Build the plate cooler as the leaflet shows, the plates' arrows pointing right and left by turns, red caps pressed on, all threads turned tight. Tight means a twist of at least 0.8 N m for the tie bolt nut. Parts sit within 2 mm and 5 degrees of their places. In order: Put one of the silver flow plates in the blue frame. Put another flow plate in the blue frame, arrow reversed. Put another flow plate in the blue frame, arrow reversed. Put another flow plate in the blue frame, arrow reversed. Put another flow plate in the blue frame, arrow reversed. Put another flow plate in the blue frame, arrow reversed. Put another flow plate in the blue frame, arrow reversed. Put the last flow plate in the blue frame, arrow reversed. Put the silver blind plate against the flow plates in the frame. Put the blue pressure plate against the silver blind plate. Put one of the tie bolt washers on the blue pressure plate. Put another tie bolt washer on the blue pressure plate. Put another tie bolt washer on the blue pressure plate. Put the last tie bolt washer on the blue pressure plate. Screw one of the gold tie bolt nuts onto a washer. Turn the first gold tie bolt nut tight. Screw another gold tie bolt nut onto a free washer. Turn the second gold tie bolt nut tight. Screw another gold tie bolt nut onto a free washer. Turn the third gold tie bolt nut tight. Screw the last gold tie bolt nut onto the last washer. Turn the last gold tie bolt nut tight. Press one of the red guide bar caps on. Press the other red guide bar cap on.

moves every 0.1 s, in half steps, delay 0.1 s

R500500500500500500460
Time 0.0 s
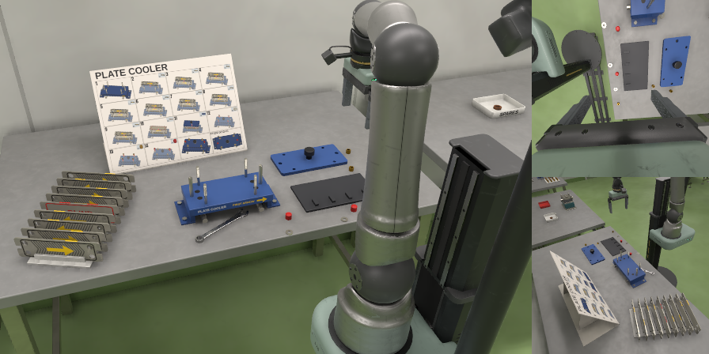C535 R552642523500600500468500595110e549570433

R487494495500500500460
R464484488499502502460
R434484477501504503500
R407492469500506504460
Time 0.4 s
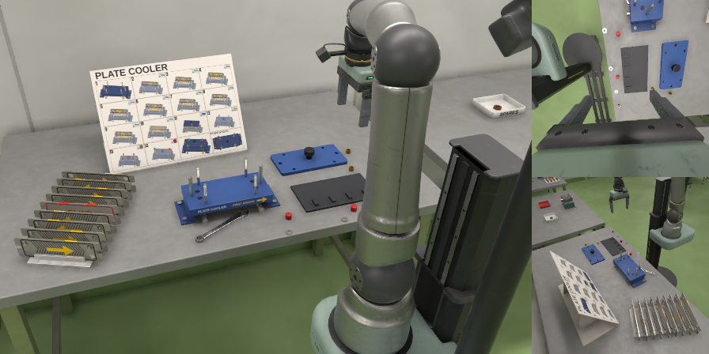C535 R547640521499600500469500595090e549569432

R392502463500508506460
R388508463500508506460
R386510463500508504480
R387512461499508504500
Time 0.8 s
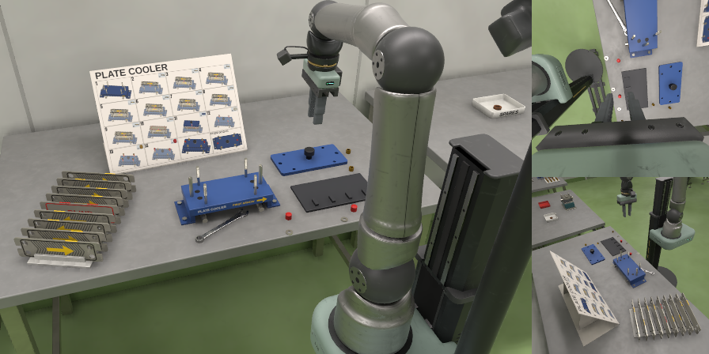C535 R523640513495600501474498597016e548569426

R386514463500508506500
R387516461500508506500
R387518461500508506500
R388520463500508506500
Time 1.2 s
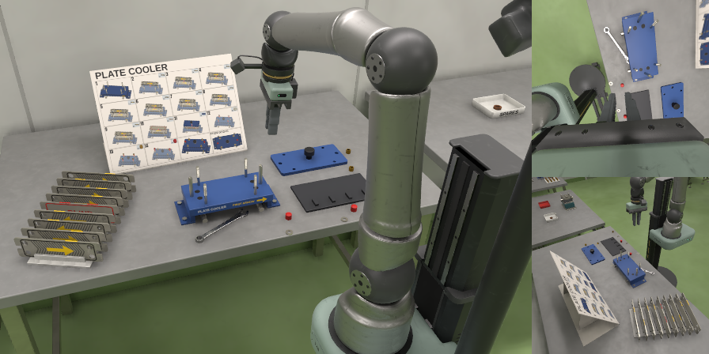C535 R498643504492600501481497598016e546569426

R388520463500506506500
R388520461500506506500
R387520461498508506500
R388520463498508506500
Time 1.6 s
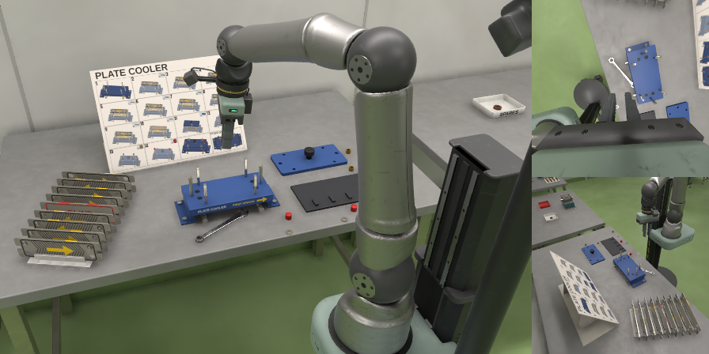C535 R472648496488599501486497599016e539570429

R388522463500508506500
R388524461500508506500e453514527
R388524461500506506500
R389524466500506506500
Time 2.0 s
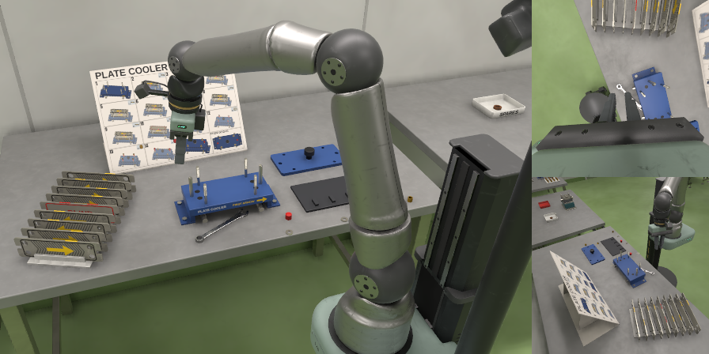C535 R447653487484599501493498600016e529572434

R387526461500508506500
R388528461498508506500
R390528464498508506500
R390528464500508506500
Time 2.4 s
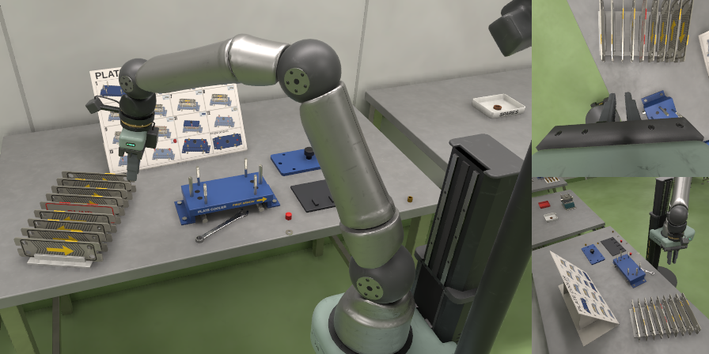C535 R422659479481598501498499600016e514578439

R390530462500506506500
R392534463500506506500
R395538466500508506500
R399538468500508506500
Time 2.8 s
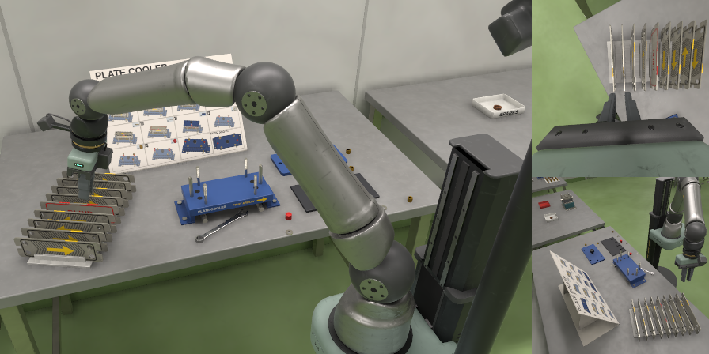C535 R398666471477597502504499600016e497588440

R418538473
R444538483499502504500
R471526491
R490510498
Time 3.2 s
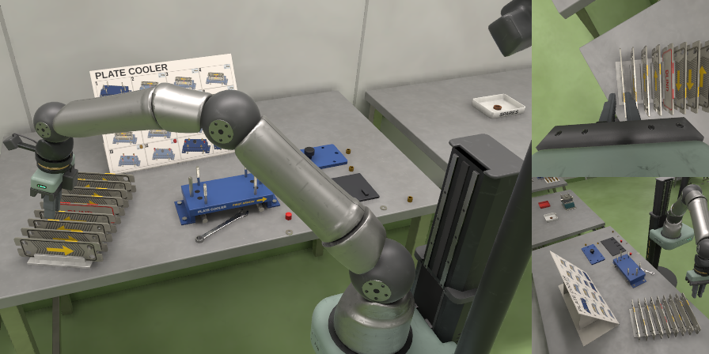C535 R382674466475597502507500600016e483601440

hold
hold
hold
R500504500
R497520503
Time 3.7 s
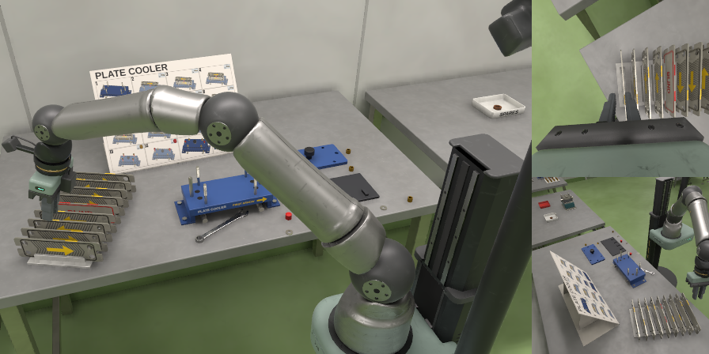C535 R381675466474597502507500600016e482602440

R495540507
R495552509
R495554509
R495554507
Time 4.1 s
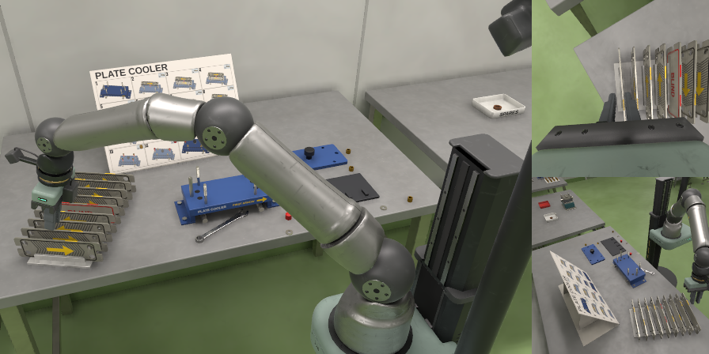C535 R380684467474597502507500600016e480604441

R495554507
R496552505
R497546501
R500536500
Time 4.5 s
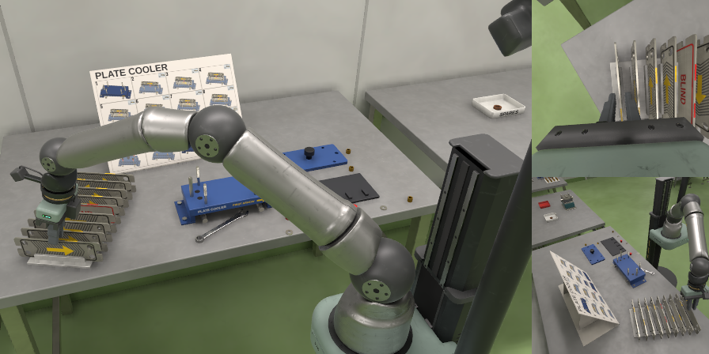C535 R379696468474597502507500600016e477609443

R500524500
R500512500
hold
hold
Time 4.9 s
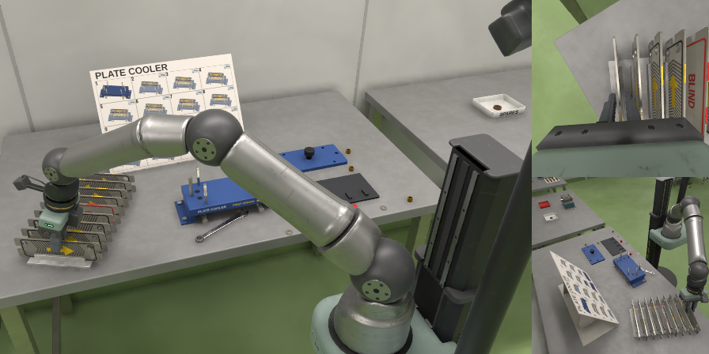C535 R379700468474597502507500600016e476611443

hold
R500498500500500500484
hold
R500500500
hold
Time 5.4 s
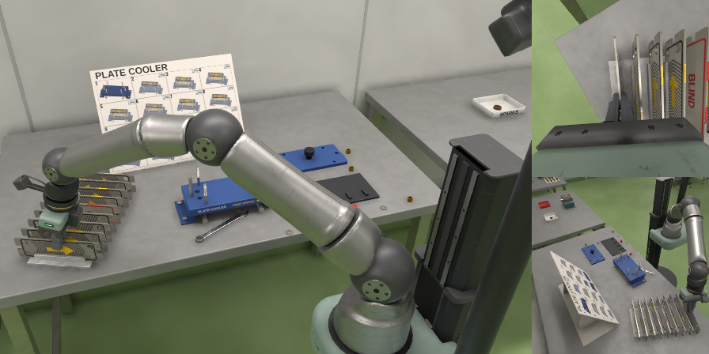C535 R379700468474597502507500600002e476611443

hold
hold
R500476500
R500448500
R502418501499502502500
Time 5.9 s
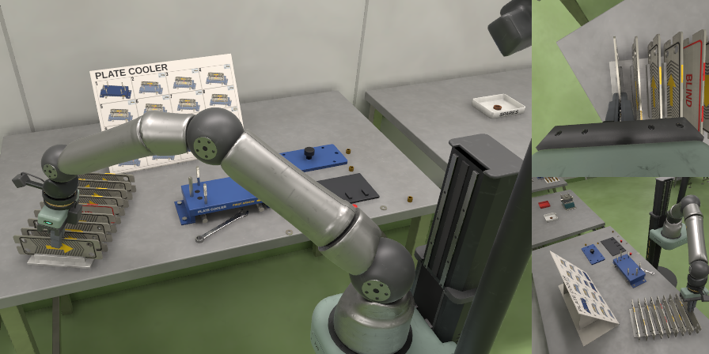C535 R379697468474597502507500600002e476610443

R501398503499504504500
R505384508494514510500
R510382512488528519500
R517398522482544530500
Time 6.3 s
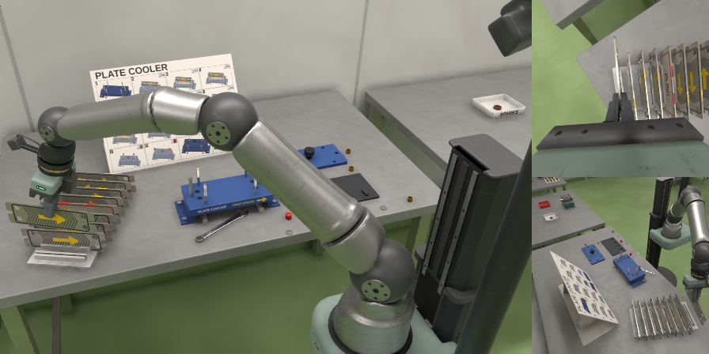C535 R380674469468595501515504599002e482602442

R525420531477558538500
R533450543475566542500
R539470545475568542500
R543486549476570540500
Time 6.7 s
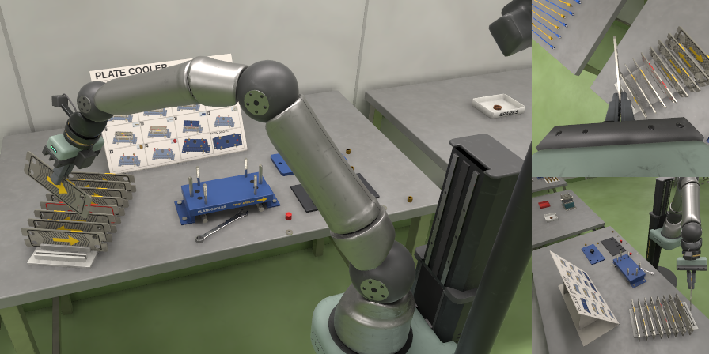C535 R386658477443582506552530580002e498587440

R552496554479570539500
R559504557481568538500
R567510560483568538500
R575514561485568539500
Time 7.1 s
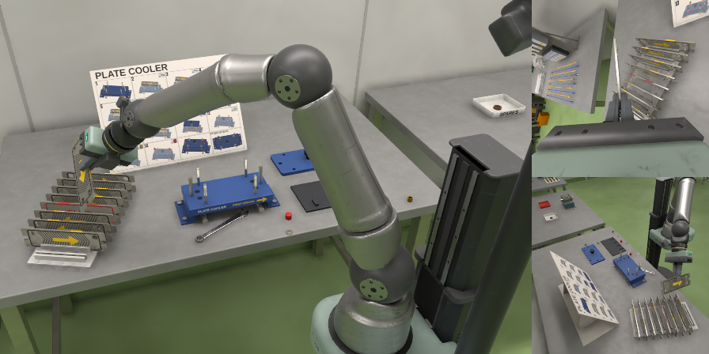C535 R399658489430565529571560538002e510579436

R584516560488568538500
R591520559492566538500
R598522557497564535500e505498491
R603524555502562535500
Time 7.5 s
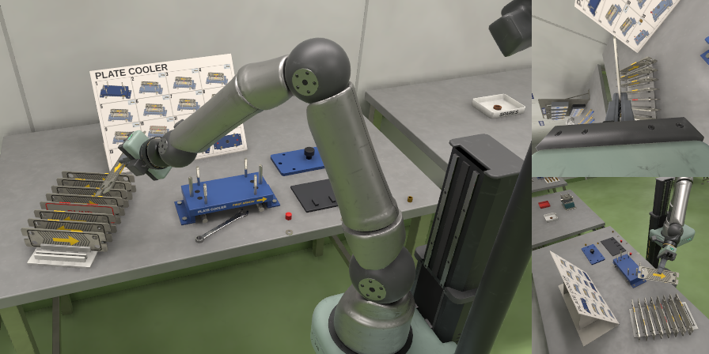C535 R418662502436548560558581498002e517576434

R610524549505560536500
R618526545510560536500
R620526540515558534500
R623528532523554530500
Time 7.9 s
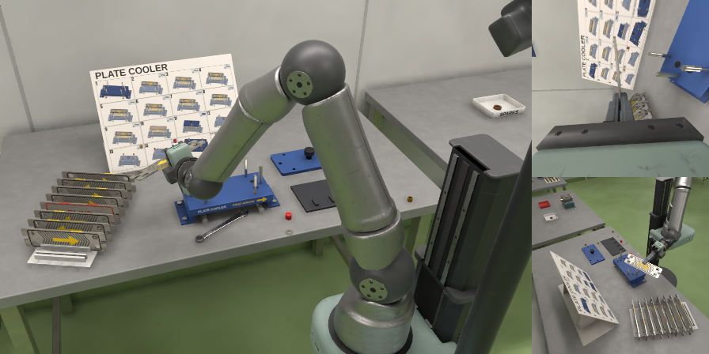C535 R444668512459530586528594481002e515577434

R623530526528548528500
R611534517527540525500
R593538510524532520500
R554540504517520511500
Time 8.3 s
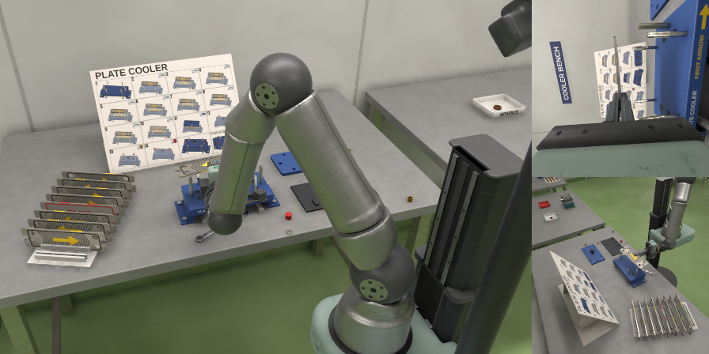C535 R470675517487506599503600494002e503584440

R519540501509508504500
R504524501
hold
hold
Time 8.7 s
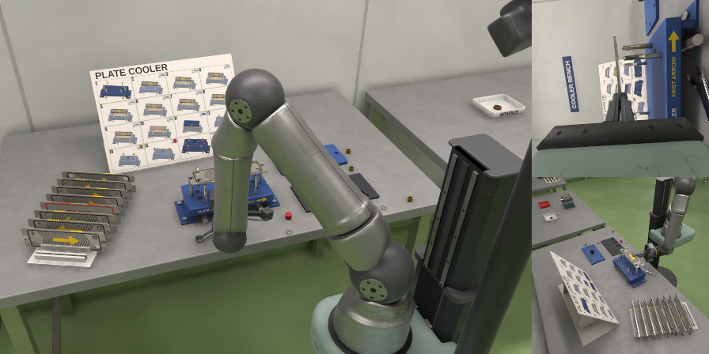C535 R475681517493499600500600501002e493593444

R498502499
hold
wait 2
R499502502
R501506503
